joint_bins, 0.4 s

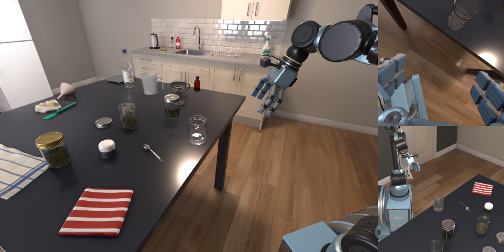R joints 76 -20 81 18 72 -55, 438 -415 225, 34 -23 -91, -41 -91 7, 120. Camera 884 129 514, -26 -82 -50, -95 30 0

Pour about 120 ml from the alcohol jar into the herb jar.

105 132 164 135 84 181 255
